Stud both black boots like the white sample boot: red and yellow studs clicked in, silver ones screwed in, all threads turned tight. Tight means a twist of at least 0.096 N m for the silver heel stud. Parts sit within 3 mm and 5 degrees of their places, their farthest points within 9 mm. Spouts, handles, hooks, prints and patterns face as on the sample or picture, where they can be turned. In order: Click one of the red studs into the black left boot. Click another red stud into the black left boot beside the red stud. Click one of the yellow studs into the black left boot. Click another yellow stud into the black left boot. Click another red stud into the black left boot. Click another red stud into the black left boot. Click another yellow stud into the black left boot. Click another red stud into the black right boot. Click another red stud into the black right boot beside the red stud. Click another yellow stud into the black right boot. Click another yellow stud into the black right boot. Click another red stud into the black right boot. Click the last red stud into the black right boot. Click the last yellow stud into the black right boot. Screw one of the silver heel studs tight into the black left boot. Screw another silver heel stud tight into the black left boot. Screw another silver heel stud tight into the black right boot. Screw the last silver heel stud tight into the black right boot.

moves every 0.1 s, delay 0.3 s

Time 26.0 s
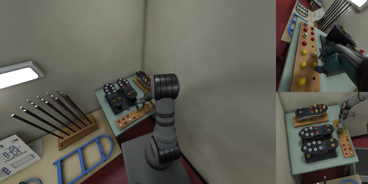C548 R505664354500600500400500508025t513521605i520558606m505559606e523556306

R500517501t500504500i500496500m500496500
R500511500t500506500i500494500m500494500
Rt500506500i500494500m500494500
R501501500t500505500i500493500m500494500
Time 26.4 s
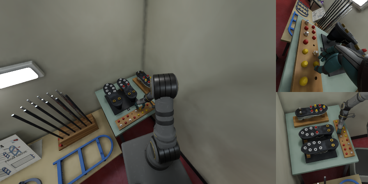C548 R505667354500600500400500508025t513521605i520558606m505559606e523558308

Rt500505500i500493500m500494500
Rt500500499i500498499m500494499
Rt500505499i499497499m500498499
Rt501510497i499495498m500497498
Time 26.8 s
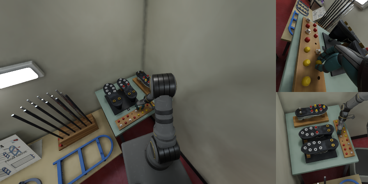C548 R504670354500600500400500508013t513526605i521551606m505552606e523559310

Rt501513496i499494498m500496497
Rt501510497i499495498m500496498
hold
hold
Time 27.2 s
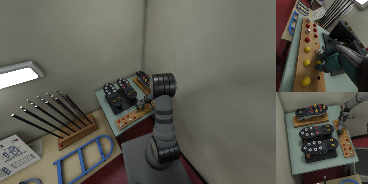C548 R505670354500600500400500508011t513527605i521550606m506550606e523559310

R500490500t502510497
R500478500m499495498
R500461500500501500500
R500448501500502500500i498494498
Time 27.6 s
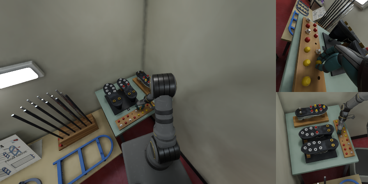C548 R505670354500600500400500508010t512527604i521550605m506551606e523559310

R499439503500504500500t501511497
R496435507500506500500
R490438517500508500500t502512496i499493498m500494497
R484445529500509500500
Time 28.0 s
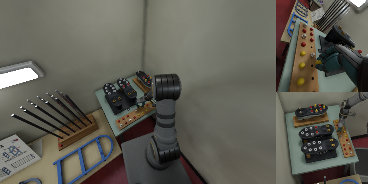C548 R505659354500600500400500509010t513527604i520550606m505550605e524554302

R477459542499511500500
R471472551499512500500t501512496
R467484557500514501500
R465490559500515501500
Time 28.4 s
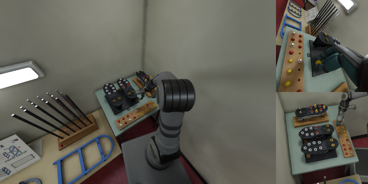C548 R502637359500600500402500517010t513528604i520550606m505550605e525549291

R466495560501516501500
R465498559501517500500e476525534
R466501559501518500500e474528534
R467503556501518500500e474531532
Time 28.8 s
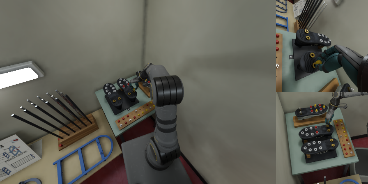C548 R490629379500600499406500535010t513528604i520550606m505550605e519555302

R475511544501515501500
R484518530501511501500
R493517515
hold
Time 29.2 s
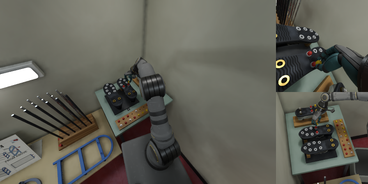C548 R478629399501600499415501553010t513528604i520550606m505550605e511565314

hold
hold
hold
hold
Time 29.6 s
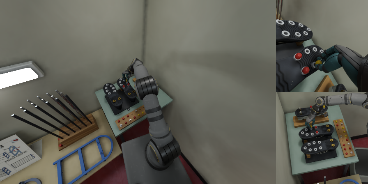C548 R475634404500600500419500559010t513528604i520550606m505550605e509569316

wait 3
R501504501
R501509501
R501512501
R501510500
R501506500
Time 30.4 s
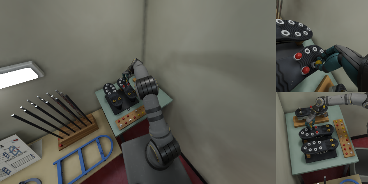C548 R475634404500600500419500559010t513528604i520550606m505550605e509568316

hold
hold
hold
Rt501506498i499496499m500497499
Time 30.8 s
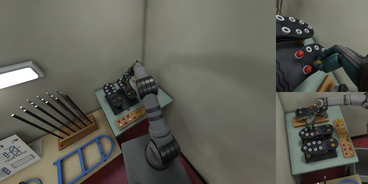C548 R475638405500600500419500559010t513528604i520550606m505550605e509569317

Rt500499500i500499500m500499500
Ri500501500m500501500
Rt500499500i500502500m500502500
R500497500t500498500i500502500m500502500
R500494500t500497500i500503500m500503500
R500490500t500496500i499506499m500504499
R500489500t500503500i499494499m500496500
Rt500505500i499493500m500495500
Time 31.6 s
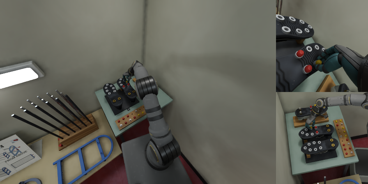C548 R475637405500600500419500559016t513525604i521553606m505553606e509569317

R500497500i500495500
Rt500505500i500494500m500494500
R501502500t500504500i500494500m500495500
Rt500504500i500494500m500495500
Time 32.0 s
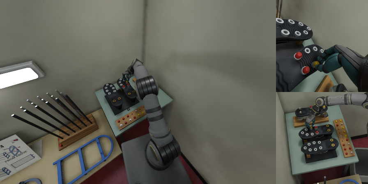C548 R475635405500600500419500559010t513527604i520549606m505550605e509569317

R501503500t500505500i500495499m500499500
R500505500t500505500
R501509500t500501499m500498499
R501512500t501506497i499495498m500495497
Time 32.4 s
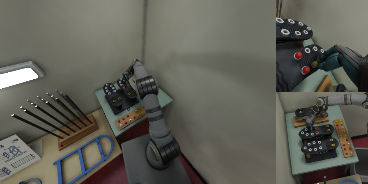C548 R475635405500600500419500559001t513532605i520544606m506547606e509569317

R501515500
R501516499m499494498
R501517499i498496499
hold
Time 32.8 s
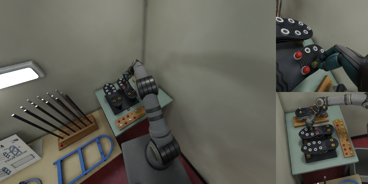C548 R474636405499600501419499559000t513532604i521542605m506547605e509569318

hold
hold
R502507500t501505499i499498499m500496499
R502498499t500502500i500499500m500499500
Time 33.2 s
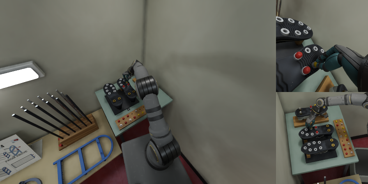C548 R474636406499600502419498559000t512532604i520542605m505547605e509569318

R503488496t500499500i500501500m500501500
R505479490499499499500t500499500i500501500m500500499
R512478473500497500500t500498500i500503501m500501500
R518485457500495500500t501493500i501515502m500507500
R524493444500494500500t501488500i501519501m500511500
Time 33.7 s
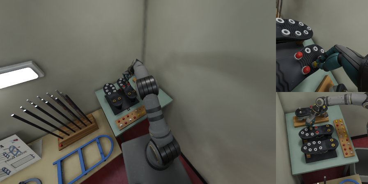C548 R475633403500600500419500559000t512531604i519540605m505547605e510567315

R525497439500493500500t501490501i501517501
R526501438499493500500t500495500i500508499m501505500
R526505438499493500500
R526510438499493499500
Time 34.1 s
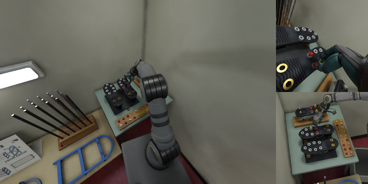C548 R482629387500600501416499554022t513522604i520556606m505557605e516555302

R526516439499493499500t500499500
R525522442499493499500
R524528444499493500500
R521536449499493500500
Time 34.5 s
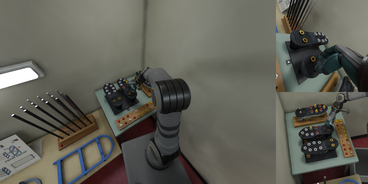C548 R491632366500600501412499547024t513521604i520558605m506558605e524548287

R520543454499493500500
R516550463499493500500
R512554473499493500500
R507550485
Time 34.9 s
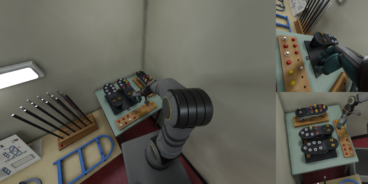C548 R499643347500600501408499539025t513520604i520558605m506558605e528547280

R503542494500496499500
R501526498
hold
hold
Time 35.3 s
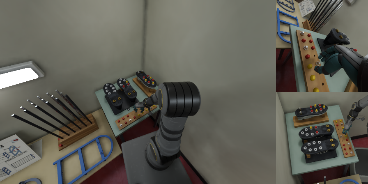C548 R502661340500600500406500533025t513520604i520558605m506558605e525549290

hold
hold
hold
R500500501
hold
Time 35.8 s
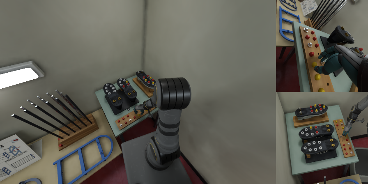C548 R502664340500600500405500532025t513520604i520558605m506558605e524550293

R499500501
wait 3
R501506501e494504507
R501513500
R501518500
R501518500t500502500i500497500m500497500
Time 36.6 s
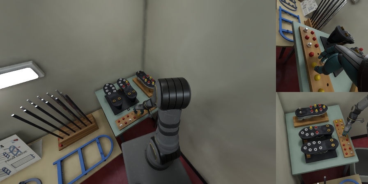C548 R502664340500600500405500532025t513520604i520558605m506558605e524550294

R501512501t500504500i500494500m500495500
Rt500504500
Rt500504500i500494500m500495500
Rt500503500i500494500m500495500
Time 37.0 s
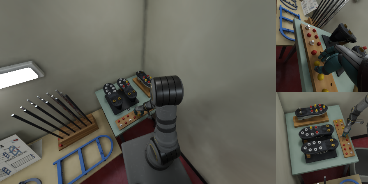C548 R502669340500600500405500532023t513521604i520557606m506557605e521553300

Rt500503500i500494500m500495500
Rt500504501i500499500m499500500
Rt500503499i499497499m500499499
Rt501508498i499495498m500497498
